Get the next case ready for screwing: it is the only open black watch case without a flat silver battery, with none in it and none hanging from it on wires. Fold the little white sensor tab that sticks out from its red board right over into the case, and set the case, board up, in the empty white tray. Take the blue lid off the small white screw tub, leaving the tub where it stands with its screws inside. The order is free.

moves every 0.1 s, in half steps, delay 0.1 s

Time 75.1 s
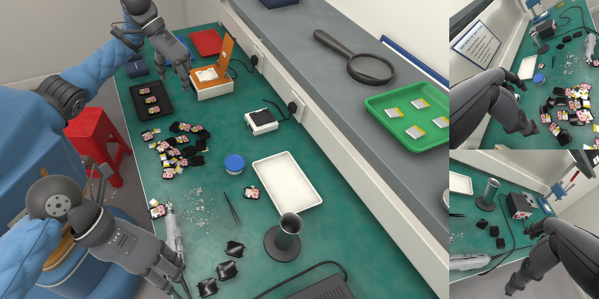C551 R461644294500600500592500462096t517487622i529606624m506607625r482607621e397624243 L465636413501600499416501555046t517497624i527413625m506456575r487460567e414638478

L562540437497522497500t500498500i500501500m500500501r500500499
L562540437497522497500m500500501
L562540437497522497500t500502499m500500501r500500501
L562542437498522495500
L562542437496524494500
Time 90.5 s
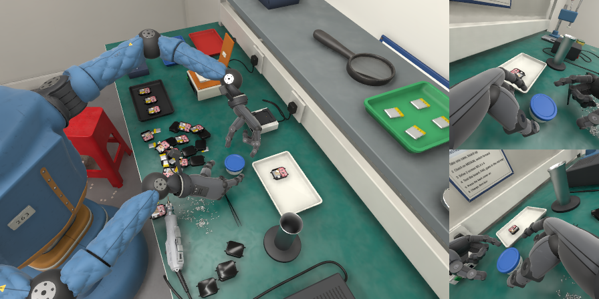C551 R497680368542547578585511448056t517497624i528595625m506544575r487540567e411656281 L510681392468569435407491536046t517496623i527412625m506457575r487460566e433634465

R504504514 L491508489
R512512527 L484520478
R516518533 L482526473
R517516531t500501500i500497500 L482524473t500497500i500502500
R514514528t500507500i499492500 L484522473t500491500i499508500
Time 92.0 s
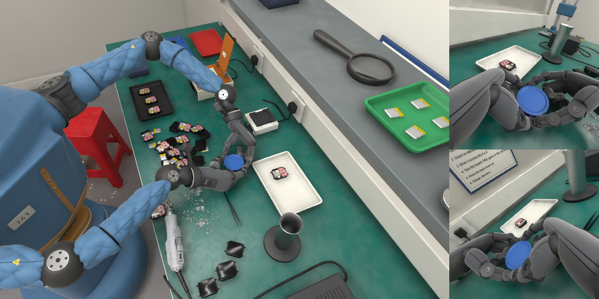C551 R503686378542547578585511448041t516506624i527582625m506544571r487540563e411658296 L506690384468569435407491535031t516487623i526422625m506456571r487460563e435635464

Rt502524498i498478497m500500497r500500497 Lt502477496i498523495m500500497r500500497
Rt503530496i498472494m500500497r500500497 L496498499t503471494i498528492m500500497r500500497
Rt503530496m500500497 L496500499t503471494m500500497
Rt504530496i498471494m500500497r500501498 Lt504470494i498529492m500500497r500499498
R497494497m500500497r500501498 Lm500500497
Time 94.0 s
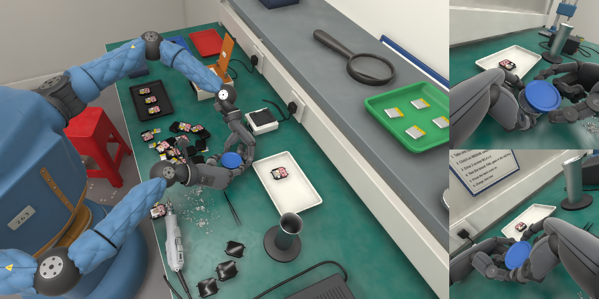C551 R500680376539552576586510449040t517507624i527582625m506545564r486543557e412653290 L506690384468569435407491536031t516487623i526422625m506455564r487458557e435635464

R456492480473484512500t502515499i498486498 Lt499501500i500498500
R459496479473486512500t502513499i499487498 Lt500502500i500498500
R464510481475488510500 Lt501509500i501491500m500501504r500501504
R472526488482490509500t502512500i499488499 Lt501511500i501490500m500500506r500501505
R486532493i499489499 L498496499t501508500i501493500m500500506r500501505
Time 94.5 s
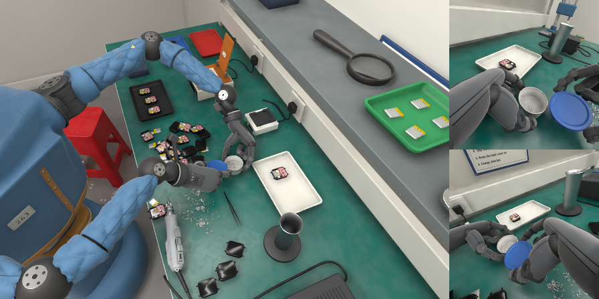C551 R489682370523574564591507459041t518506624i527582625m506545564r486543557e413644283 L506690384468569435407491536040t516492624i527416625m506456565r487459559e435636464

R492532497497498501500t501509500i499492499 Lt500502500m500500506r500501506
R496526499t500503500i499497500 Lt500499500m500500505
R498518499t500499500i500501500 Lm500501504r500500503
R498510499i500501500 Lm500500503r500500503
Rt500498500i500502500
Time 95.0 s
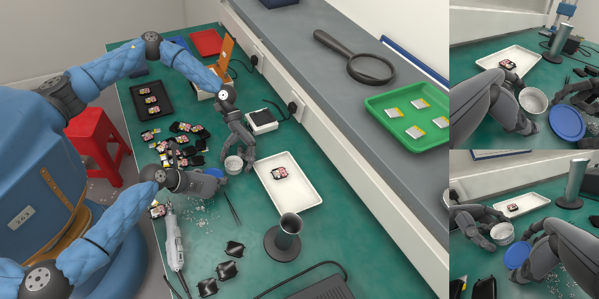C551 R488690369521575562591507460043t518504624i527583625m506545564r486543557e412648283 L506690384468570435407491535047t517497624i527411625m506456574r487460566e435635464

Rt500498500i500502500
R496496499t500495500i501507500m500500502r500499501
Ri501507500m500499505r500499505
Rt500498500m500500506 Lr500499501
Rt499501500m500500506r500499505
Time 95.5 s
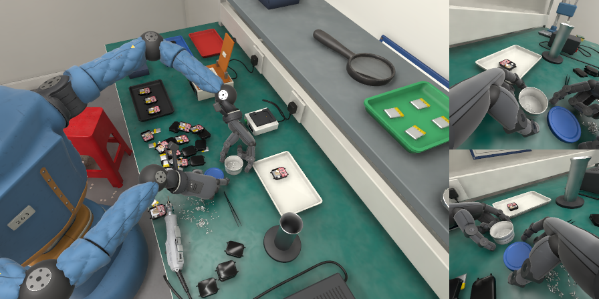C551 R488690369521575562591507460052t518499624i528590625m506544567r487542559e412648283 L506690384468570435407491535047t517497624i527411625m506456575r487460567e435635464

Rm500500506r500499505 Lr500499500
R498494499 L497494501
R498476499m500500503r500499504 L502484511
R494454498 L509470522
R485438495m500500501 L514458528r500501499
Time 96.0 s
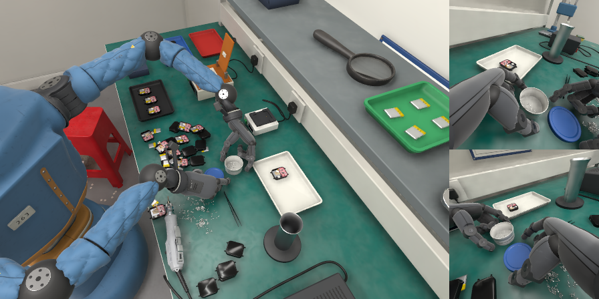C551 R488687369521575562591507460050t517501624i528591625m506544574r487541566e412645282 L507688386468570435407491535047t517497624i527411625m506456575r487459568e434635465

R476432490 L513452530
R468428483 L510444527
R460428480 L509434522
R464440483 L507428517
R474458489 L504428512
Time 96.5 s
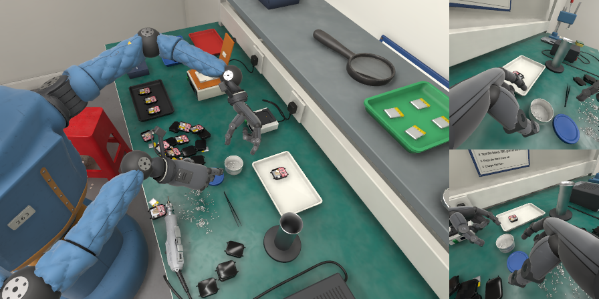C551 R481671366522575562591507460050t517501624i528591625m506544575r487540567e412637276 L510676393469569435407491535047t517497624i527411625m506456575r487460567e432633466

R487478494 L501442509
L501458504
L499478502
hold
L496496499
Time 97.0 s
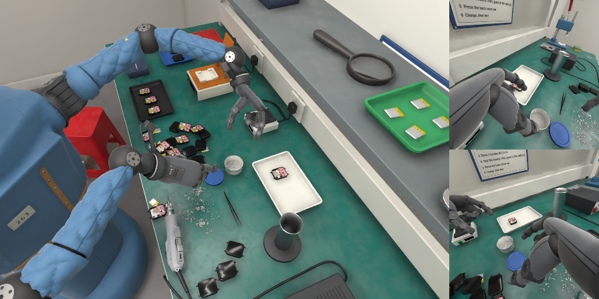C551 R478665364521575562591507460050t517501624i528591625m506544575r487540567e411634273 L511663395468570435407491535047t517497624i527411625m506456575r487460567e432630466

hold
hold
hold
hold
hold
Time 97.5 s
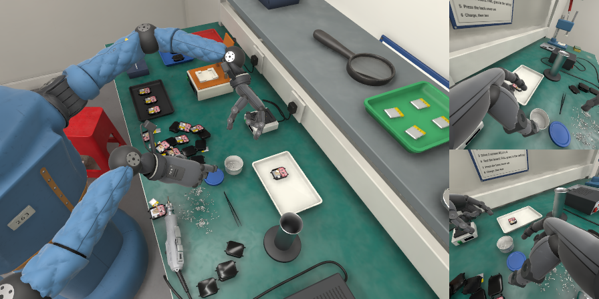C551 R478665364521575562591507460050t517501624i528591625m506544575r487540567e411634273 L511663395468569435407491536047t517497624i527411625m506456575r487460567e432630466

hold
hold
hold
hold
hold
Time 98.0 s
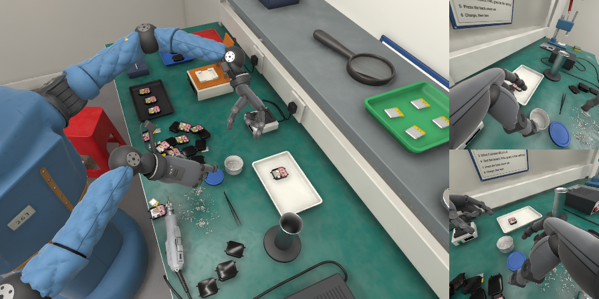C551 R478665364521575562591507460050t517501624i528591625m506544575r487540567e411634273 L511663395468569435407491536047t517497624i527411625m506456575r487460567e432630466

done
